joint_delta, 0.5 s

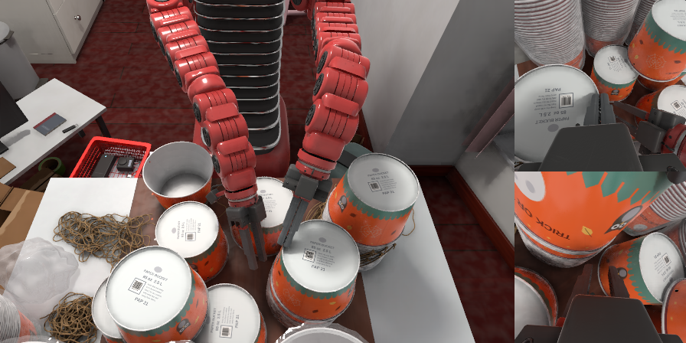R joints 7 29 -16 -1 -6 -14 -29, 857 52 672, 63 22 -74, 69 -61 40, 24. L joints 28 31 -17 4 17 -22 -12, 868 102 802, 60 -32 -74, -36 -93 11, 1. Torso joints 412. Camera 1151 30 1407, -59 3 -81, 1 100 2

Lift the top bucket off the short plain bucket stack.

R507504495499503498504500 L499505501498507499502499 T473
